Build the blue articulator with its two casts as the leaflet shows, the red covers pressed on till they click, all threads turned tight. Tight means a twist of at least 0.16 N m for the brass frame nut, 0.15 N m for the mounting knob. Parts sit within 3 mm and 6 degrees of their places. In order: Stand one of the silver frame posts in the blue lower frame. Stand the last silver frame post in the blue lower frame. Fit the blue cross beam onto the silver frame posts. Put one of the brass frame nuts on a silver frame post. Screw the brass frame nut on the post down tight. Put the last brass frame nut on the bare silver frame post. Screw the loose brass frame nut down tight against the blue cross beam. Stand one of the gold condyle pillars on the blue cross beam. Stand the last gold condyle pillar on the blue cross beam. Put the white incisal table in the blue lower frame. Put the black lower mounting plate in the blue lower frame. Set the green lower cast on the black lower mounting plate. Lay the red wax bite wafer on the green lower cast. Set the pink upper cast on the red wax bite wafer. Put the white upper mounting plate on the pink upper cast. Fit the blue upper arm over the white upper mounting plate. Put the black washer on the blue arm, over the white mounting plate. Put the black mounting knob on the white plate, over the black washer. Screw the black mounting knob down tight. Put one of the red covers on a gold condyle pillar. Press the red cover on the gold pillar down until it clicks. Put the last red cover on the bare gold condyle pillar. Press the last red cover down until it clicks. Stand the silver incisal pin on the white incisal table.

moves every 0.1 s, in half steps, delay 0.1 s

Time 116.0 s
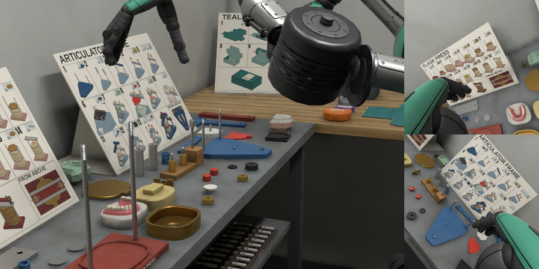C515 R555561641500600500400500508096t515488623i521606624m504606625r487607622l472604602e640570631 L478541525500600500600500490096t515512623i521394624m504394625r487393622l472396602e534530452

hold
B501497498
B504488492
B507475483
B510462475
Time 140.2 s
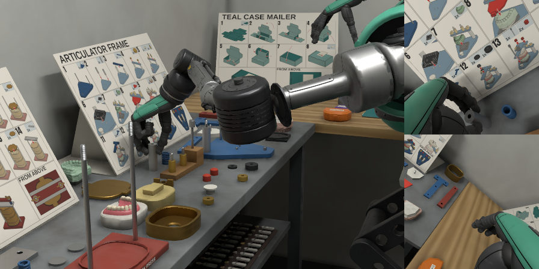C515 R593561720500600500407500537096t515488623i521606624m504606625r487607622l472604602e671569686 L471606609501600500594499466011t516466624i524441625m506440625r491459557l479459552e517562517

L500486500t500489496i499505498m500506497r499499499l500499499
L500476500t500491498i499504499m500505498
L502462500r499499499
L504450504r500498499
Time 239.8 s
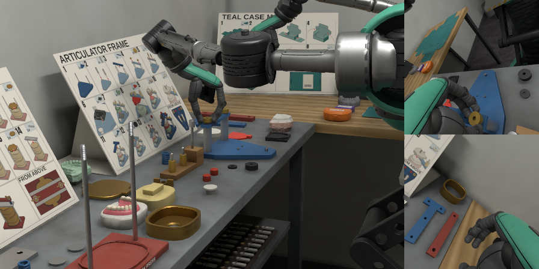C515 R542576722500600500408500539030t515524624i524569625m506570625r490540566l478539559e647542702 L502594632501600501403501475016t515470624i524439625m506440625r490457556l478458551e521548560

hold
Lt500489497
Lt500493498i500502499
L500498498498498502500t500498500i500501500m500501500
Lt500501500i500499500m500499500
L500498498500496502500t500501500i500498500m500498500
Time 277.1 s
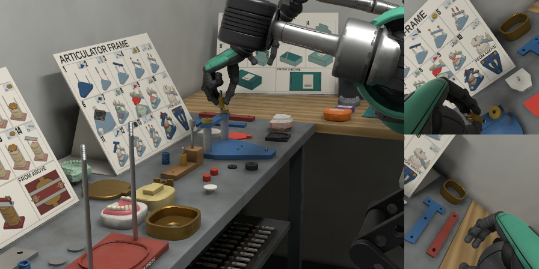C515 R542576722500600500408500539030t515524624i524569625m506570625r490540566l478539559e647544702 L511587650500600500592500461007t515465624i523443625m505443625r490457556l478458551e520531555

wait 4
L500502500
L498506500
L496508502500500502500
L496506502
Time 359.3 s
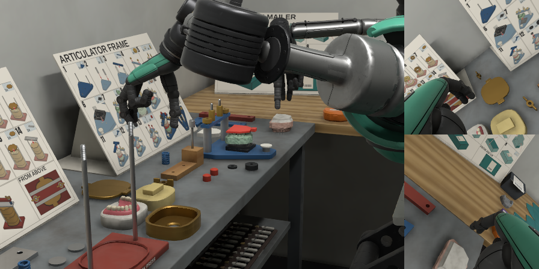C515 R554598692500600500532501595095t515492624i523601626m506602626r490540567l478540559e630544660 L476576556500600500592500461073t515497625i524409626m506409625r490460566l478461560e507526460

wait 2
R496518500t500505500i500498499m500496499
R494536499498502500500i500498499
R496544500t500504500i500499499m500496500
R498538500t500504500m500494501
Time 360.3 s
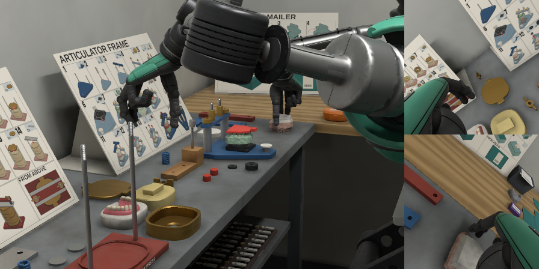C515 R553611692500600499533501594078t515502624i524597627m506592625r490540567l478540559e628545661 L476576556500600500592500461073t515497625i524409626m506409625r490460566l478461560e507526460

R500510500i500507498m500495500
R500504500t500504500m500495500
R500500500t500504500m500495500
Rt500504500m500495500
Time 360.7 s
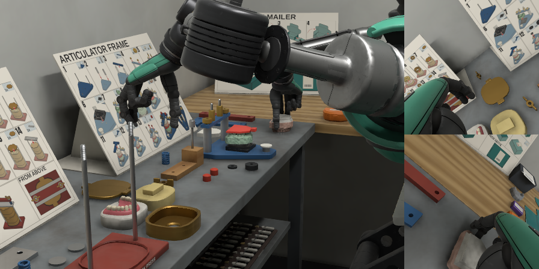C515 R553613692500600499533501594073t515507624i524603625m506585625r490540567l478540559e627545661 L476576556500600500592500461073t515497625i524409626m506409625r490460566l478461560e507526460

Rt500504500m500495500
Rt500504500m500499500
Ri500498501m500498500r500500499
Rt500512500i500494502m500494499r500500497l501500499
Rt501520498i499490503m500490498l501500497
Rt501521498i499491502m500489498r500500497
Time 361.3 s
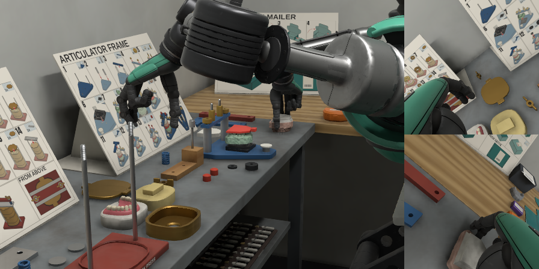C515 R553613692500600499533501594064t516512625i523598627m506584626r490540564l479540558e627545661 L476576556500600500592500461073t515497625i524409626m506409625r490460566l478461560e507526460

Ri500493501m500486497r500500497
Rt500518497i500497500m500484497r500500497l500500498
Rm500484497r500500497l500500498
Rt500519497r500500497l500501498
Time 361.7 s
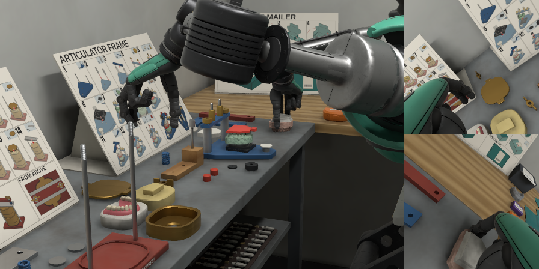C515 R553613692500600499533501594060t516512625i523591628m506584625r490540560l479540555e627545661 L476576556500600500592500461073t515497625i524409626m506409625r490460566l478461560e507526460

Rr500501497l500501498
hold
Rr500501498l500501498
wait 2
R500494500t499520497i501500500r499501499l500501499
R500486500
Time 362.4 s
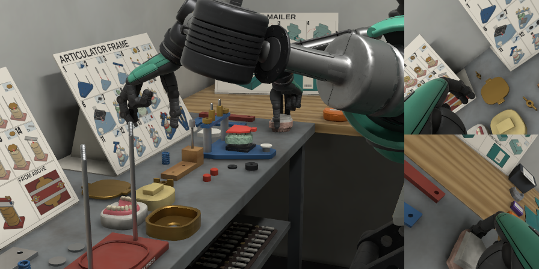C515 R553613692500600499533501594060t516512625i523591628m506584625r490541557l478541552e627545661 L476576556500600500592500461073t515497625i524409626m506409625r490460566l478461560e507526460

R500476500
R500462498r500502499
R500448496
R491438483
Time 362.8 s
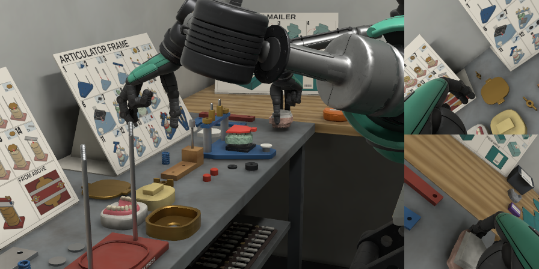C515 R553608692500600499533501594060t515512624i523591628m506584625r490542556l478542551e628545661 L476576556500600500592500461073t515497625i524409626m506409625r490460566l478461560e507526460

R481436468
R465450445500502500500
R454470426
R449484415500502498500
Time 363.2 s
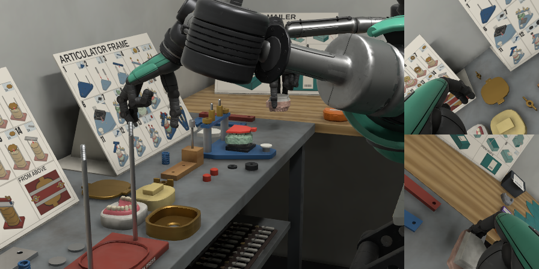C515 R548596683499600499534501594060t515512624i523591628m506584625r490543556l478542551e623541661 L476576556500600500592500461073t515497625i524409626m506409625r490460566l478461560e507526460

R447488413500504498500
R445486413500504500500e426472500
R447486413e424470496
R447486413500502502500e425470486
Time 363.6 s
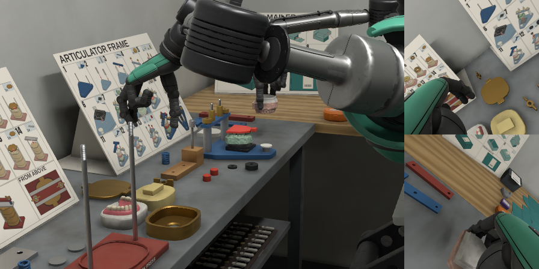C515 R537593665500600500536500593060t515512624i523591628m506584625r490543556l478542551e608536661 L476576556500600500592500461073t515497625i524409626m506409625r490460566l478461560e507526460

R447488413500504502500e421472483
R449492415e418468475
R451496420e420466469
R458500430500502500500e430468468
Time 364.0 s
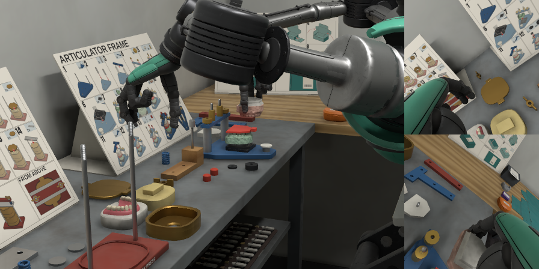C515 R528592650500600500538500592060t515512624i523591628m506584625r490543556l478542551e595531658 L476576556500600500592500461073t515497625i524409626m506409625r490460566l478461560e507527460

R470504447e448472472
R484502471
hold
hold
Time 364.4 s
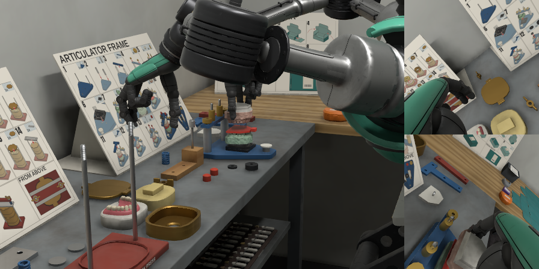C515 R521592638500600501539500592060t515512624i523591628m506584625r490543556l478542551e584525652 L476576555500600500592500461073t515497625i524409626m506409625r490460566l478461560e507527460

hold
R500498500
Rt500520497i499500499
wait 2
R500500500
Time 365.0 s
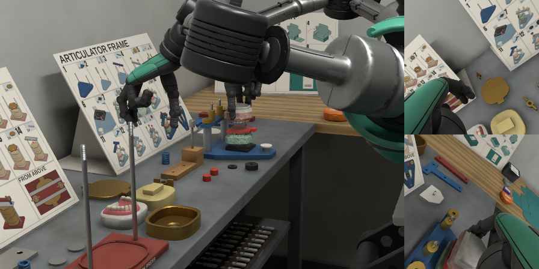C515 R521592638500600500539500592060t515512624i523591628m506584625r490543556l478542551e584526652 L476576556500600500592500461073t515497625i524409626m506409625r490460566l478461560e507527460

R500502500
R502506498500498500500
R502508498
R502508498502498500500
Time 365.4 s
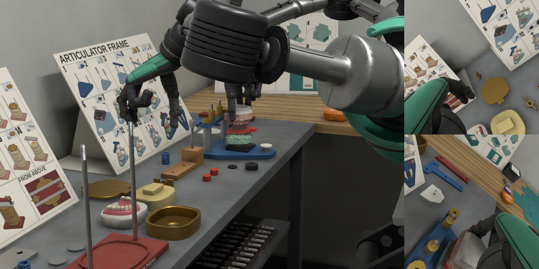C515 R521594638500600500538500592060t515512624i523591628m506584625r490543556l478542551e584526652 L476576556500600500592500461073t515497625i524409626m506409625r490460566l478461560e507527460

R502506500
R502506498500498500500
R502508500
R500510500
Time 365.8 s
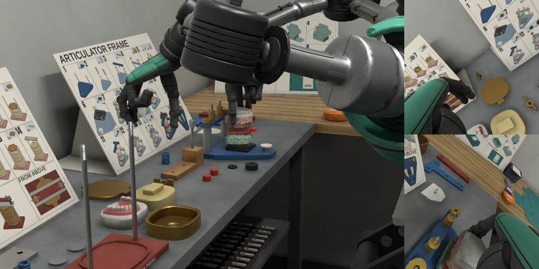C515 R521596638500600501537500593060t515512624i523591628m506584625r490543556l478542551e584527653 L476576556500600500592500461073t515497625i524409626m506409625r490460566l478461560e507527460

R500508500
R500506500
hold
R500498500
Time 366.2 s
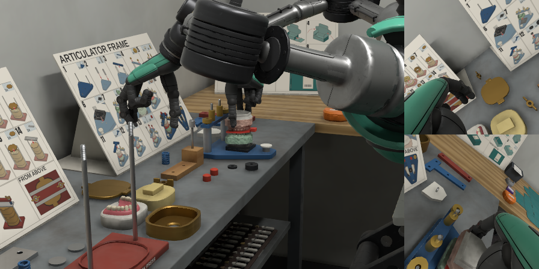C515 R521597638500600500537500593060t515512624i523591628m506584625r490543556l478542551e584527653 L476576556500600500592500461073t515497625i524409626m506409625r490460566l478461560e507527460

hold
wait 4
Rt500519497i501503499m500486497
R502500498t500509499i500501500m500493499
Rt500499500m500500501
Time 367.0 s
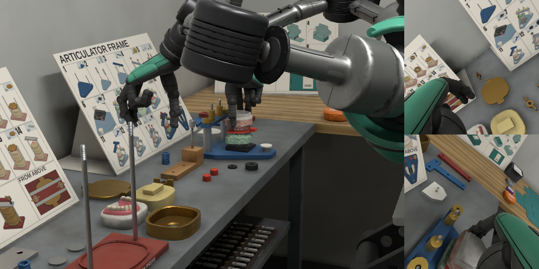C515 R521597638500600500537500593060t515512624i523591628m506584625r490543556l478542551e584527653 L476576556500600500592500461073t515497625i524409626m506409625r490460566l478461560e507527460

Rm500501500
Rt500498500i500501500m500501500
R500500500t500498500m500502499
Rt500497500m500503500
Rt500487500i500506499m500513500r500500503l500500502
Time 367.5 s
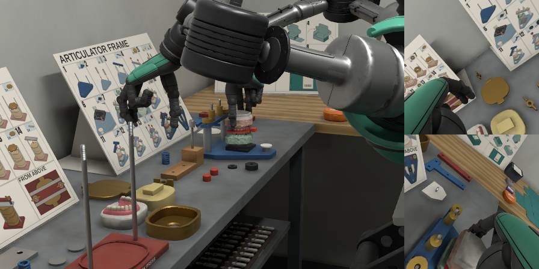C515 R521597638500600501537500593065t516509624i523592628m506587625r490543556l478542551e584527653 L476576556500600500592500461073t515497625i524409626m506409625r490460566l478461560e507527460

Rt500484500i501510498m500514500r500498506l501498505
Ri501511497r500499504l501496505
Ri501508498r500498505l501498505
Ri500505499r500499504l500500502
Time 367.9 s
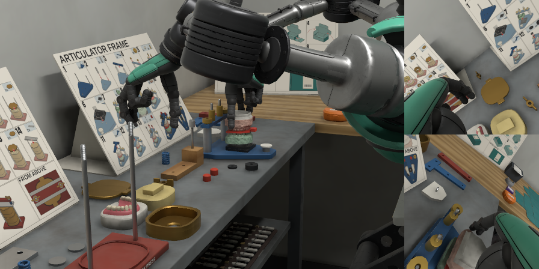C515 R521597638500600500537500593093t515493624i523602625m506600626r490542561l479539556e584527653 L476576556500600500592500461073t515497625i524409626m506409625r490460566l478461560e507527460

Rr500498503l500500502
Rr500500502l500500502
Rr500500502
R500484500i500501500
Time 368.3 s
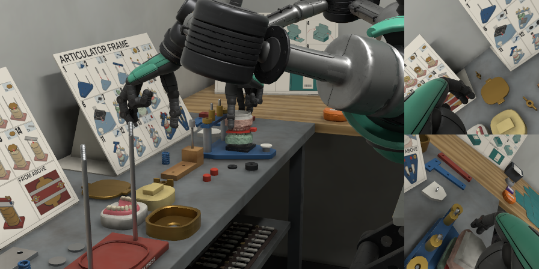C515 R521597638500600501537500593095t515493624i523605624m506601625r490540565l478539559e584527653 L476576556500600500592500461073t515497625i524409626m506409625r490460566l478461560e507527460

R500460500i501500500
R495440518i500498501
R486432543i500497501
R476436570500502500500i500496501
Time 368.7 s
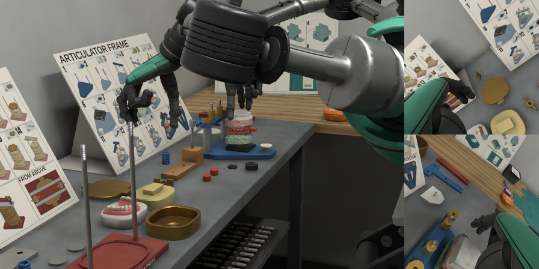C515 R521590639500600501537500593095t515493624i524605624m506601625r490540566l478539559e585525653 L476576556500600500592500461073t515497625i524409626m506409625r490460566l478461560e507527460

R469446586
R466470589e498490496
R466496589500502500500
R469528586
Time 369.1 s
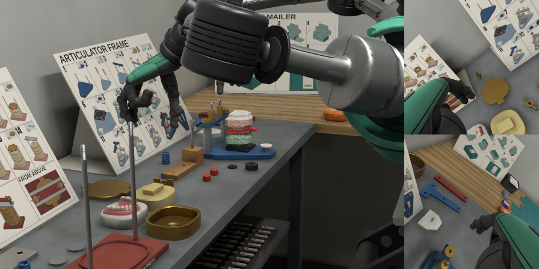C515 R515579655500600500538500593093t515493624i524601626m506601625r490540566l478539559e587523653 L476576556500600500592500461073t515497625i524409626m506409625r490460566l478461560e507527460

R471558580
R474574574502500500500
R474578572
R477570564
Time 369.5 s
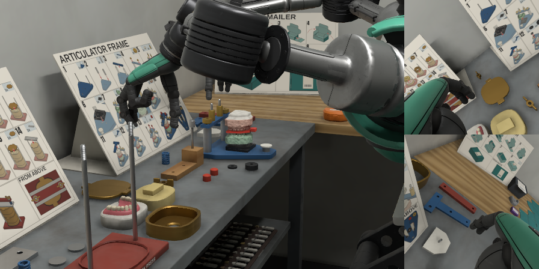C515 R508591674501600499539500592093t516493624i524601626m506601625r490540566l478539559e581530652 L476576556500600500592500461073t515497625i524409626m506409625r490460566l478461560e507526460

R482558553
R487538533
R495518516e488502495
Re496496498
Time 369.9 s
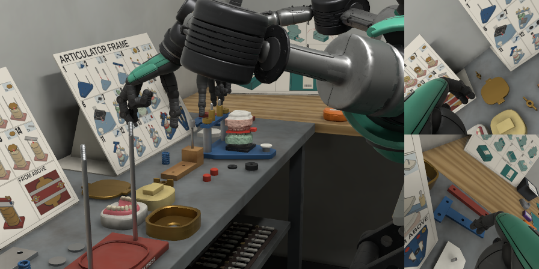C515 R504601684500600500539500592093t516493624i524601626m506601625r490540566l478539559e577534651 L476576556500600500592500461073t515497625i524409626m506409625r490460566l478461560e507526460

hold
R500500498500502500500
hold
hold
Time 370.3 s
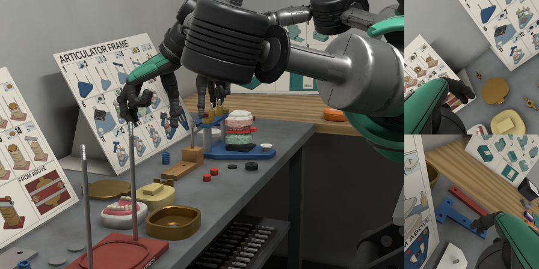C515 R504601684500600500540500592093t516493624i524601626m506601625r490540566l478539559e576534650 L476576556500600500592500461073t515497625i524409626m506409625r490460566l478461560e507526460

hold
R500502500
R500518500t499505500i500495500m500495500
R498536498498500500500
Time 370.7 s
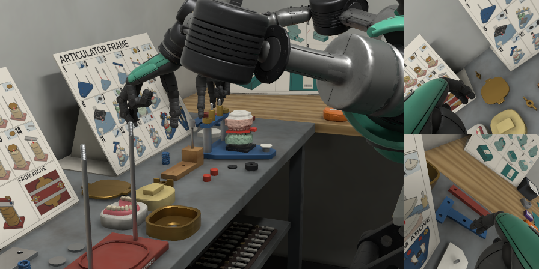C515 R504603684500600500540500592091t515494625i524600626m506600625r490540566l478539559e576535650 L476576556500600500592500461073t515497625i524409626m506409625r490460566l478461560e507526460

R498544498
R498542500t500504500i500496500m500495500
R498538500t500504500i500496500m500495500
R500536500t500504500i500496500m500495500
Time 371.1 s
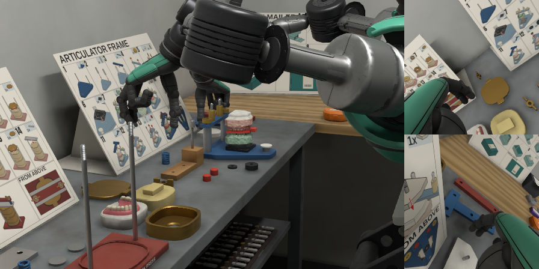C515 R503612684500600499540501592078t515500625i524593626m506593625r490540566l478539559e574539650 L476576556500600500592500461073t515497625i524409626m506409625r490460566l478461560e507526460

R500528500t500504500i500496500m500495500
R500520500t500504500i500496500m500495500
R500510498t500504500i500496500m500495500
R502504498t500504500i500496500m500495500
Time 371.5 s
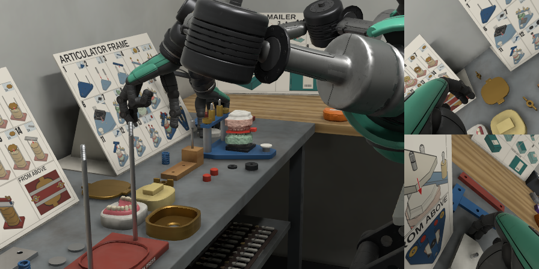C515 R503616684500600499540501592069t515504625i524589626m506588625r490540566l478539559e574541650 L476576556500600500592500461073t515497625i524409626m506409625r490460566l478461560e507526460

Rt500504500i500496500m500495500
R500502500t500504500i500496500m500495500
Rt500504500i500496500m500495500
Rt500504500i500495500m500495500
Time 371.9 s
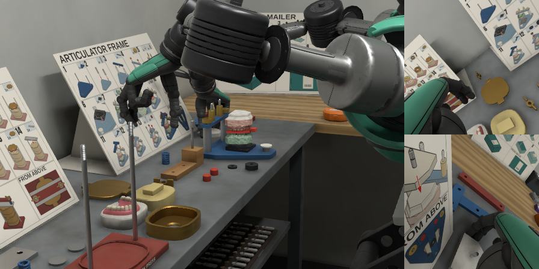C515 R503616683500600499540500592060t515508625i524584626m506584625r490540566l478539559e574541650 L476576556500600500592500461073t515497625i524409626m506409625r490460566l478461560e507526460

Rt500504500i500495500m500495500
Rt501500500i500495500m500495500
Rt500502500i500499500m500499500
Rt501508500i500497500m500497500r500500499l501500499
Rt501515499i499495499m500496499r500500497l501500497
Rt501516499i499494499m500494499
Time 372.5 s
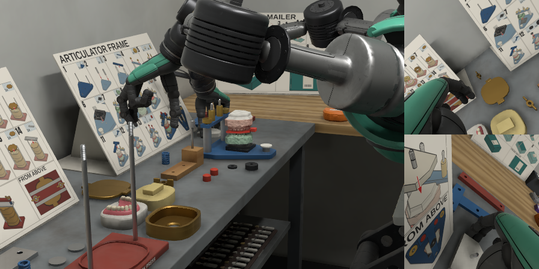C515 R503616684500600500540500592057t515509625i524581626m506581625r490540565l479539559e574541650 L476576556500600500592500461073t515497625i524409626m506409625r490460566l478461560e507526460

Rt500516498i499492499m500492498r500500497
Rr500500497l500500498
Rl500500498
Rm500492499r500500497l500501498
hold
Rr500501497l500501498
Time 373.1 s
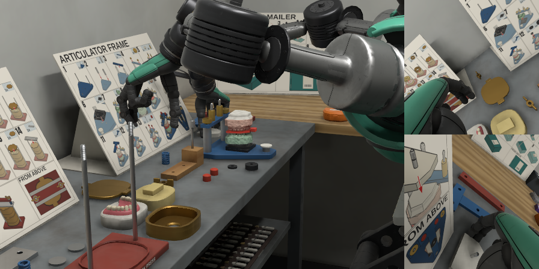C515 R503616683500600499540501592055t515510624i523581625m506581625r490540560l479540554e574541650 L476576555500600500592500461073t515497625i524409626m506409625r490460566l478461560e507526460

R502500500
R502496500
R502486500r500501498l500501498e504486500
R500474500
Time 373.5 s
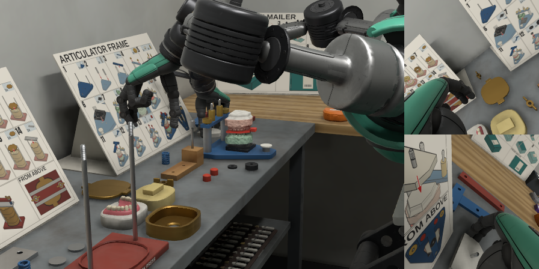C515 R503615684500600499540501592055t515510624i523581625m506581625r490541558l478541552e574540650 L476576556500600500592500461073t515497625i524409626m506409625r490460566l478461560e507527460

R500458500
R502444496r499501499
R508426479
R515416461
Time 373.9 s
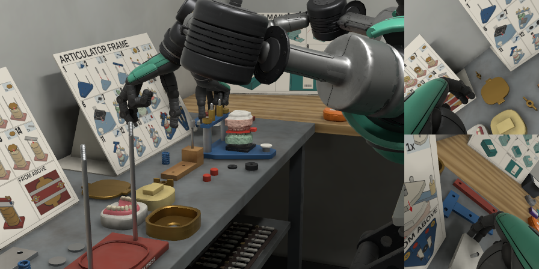C515 R504604682500600499540501592055t515510624i523581625m506581625r490542556l478542551e576536651 L476576556500600500592500461073t515497625i524409626m506409625r490460566l478461560e507527460

R523412446e532452507
R526414434
R528418428500500500500
R528426424
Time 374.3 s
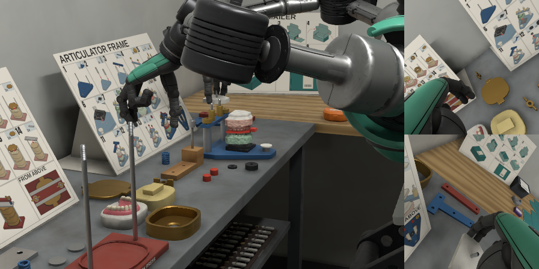C515 R509586669499600500539500592055t514510624i523581625m506581625r490542556l478542551e583527652 L476576556500600500592500461073t515497625i524409626m506409625r490460566l478461560e507526460

R531444416
R534468409500500498500e512478497
R536498405e507474493
R534520407e499476490
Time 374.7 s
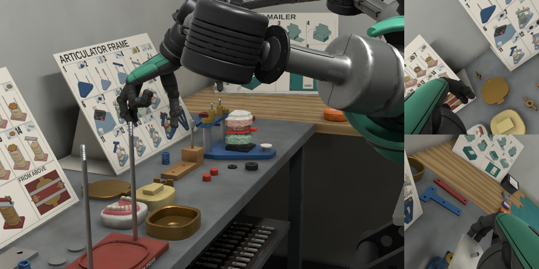C515 R515579654499600501539500592055t514510624i523581625m506581625r490542556l478542551e586523652 L476576556500600500592500461073t515497625i524409626m506409625r490460566l478461560e507527460

R529534422e493490493
R521538444e488500495
R513526469e492502497
Re496504500
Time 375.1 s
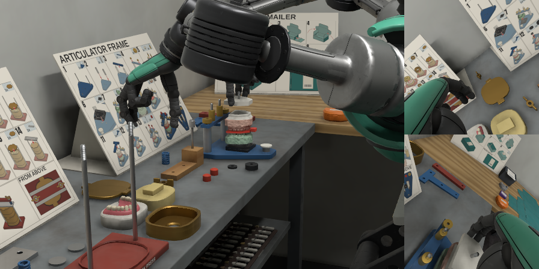C515 R520585639500600501539499592055t514510624i523581625m506581625r490542556l478542551e585520651 L476576556500600500592500461073t515497625i524409626m506409625r490460566l478461560e507526460

hold
hold
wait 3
R500502500
R500504500
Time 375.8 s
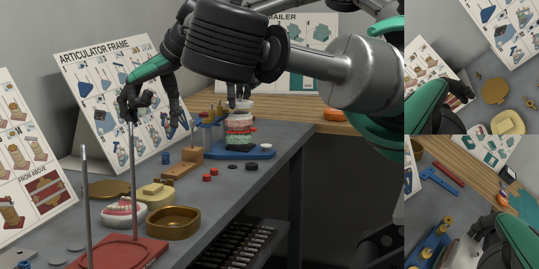C515 R521586639500600500539500592055t514510624i523581625m506581625r490542556l478542551e585521651 L476576556500600500592500461073t515497625i524409626m506409625r490460566l478461560e507526460

R500506500500500498500
R500506502498500498500
R502508502498500498500
R502508500498500498500
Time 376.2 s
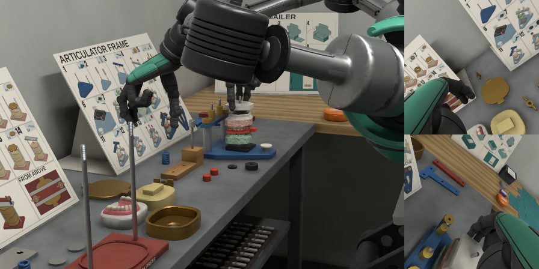C515 R521587639501600499540500592055t514510624i523581625m506581625r490542556l478542551e584522651 L476576556500600500592500461073t515497625i524409626m506409625r490460566l478461560e507526460

R502508500
R500510500
R500510500
R500508500
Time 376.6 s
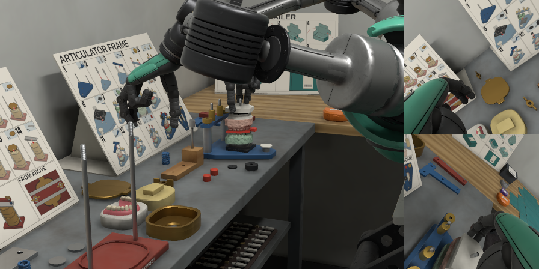C515 R521589639502600499539500592055t514510624i523581625m506581625r490542556l478542551e584522651 L476576556500600500592500461073t515497625i524409626m506409625r490460566l478461560e507526460

R502506500
R502504500
R500504500
R500504500
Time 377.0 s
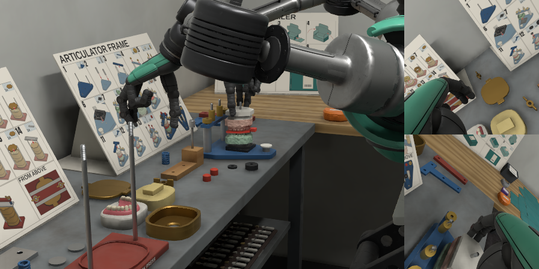C515 R521591639502600499539500592055t514510624i523581625m506581625r490542556l478542551e584523651 L476576556500600500592500461073t515497625i524409626m506409625r490460566l478461560e507526460

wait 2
R500502500t501508500i500496500m500496499
Rt499500500i500499500m500499500
Rt500499500i500501500m500501500
Rt500499500i500502500m500502500
Rt500498500i500503500m500503500
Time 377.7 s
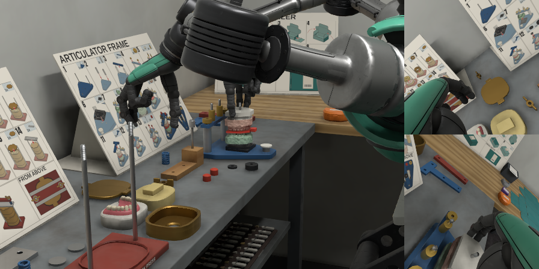C515 R521591639502600499540500592058t514508624i524582625m506582625r490542556l478542551e584523651 L476576556500600500592500461073t515497625i524409626m506409625r490460566l478461560e507526460

Rt500498500i500503500m500503500
Rt500495500i500505500m500506500r500500503l501498502
Rt501497500r500499504l501498503
Rt501499500i500503500m500503500r500498507l501498506
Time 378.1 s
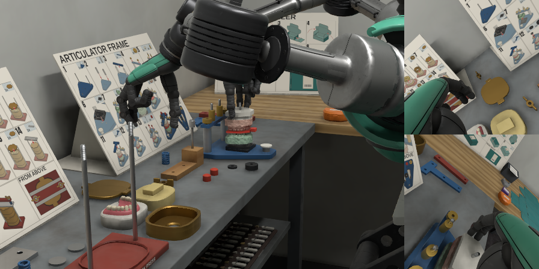C515 R521592639502600499539500592066t514505624i524586625m506587625r490542557l478541552e584523651 L476576556500600500592500461073t515497625i524409626m506409625r490460566l478461560e507526460

hold
Rr500500504l500499503
Rr500500502l500500502
Rr500500502l500500502
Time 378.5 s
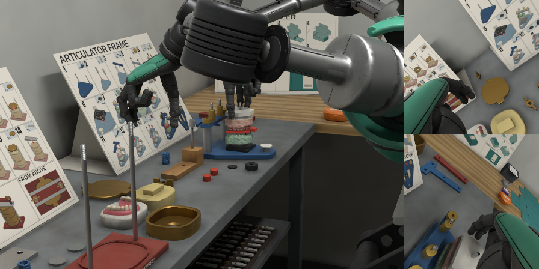C515 R521591639502600499539500592068t515505624i524588625m506588625r490541564l478539558e584523651 L476576556500600500592500461073t515497625i524409626m506409625r490460566l478461560e507526460

hold
R502488498r500500502
R502470498
R500456500
R500450500
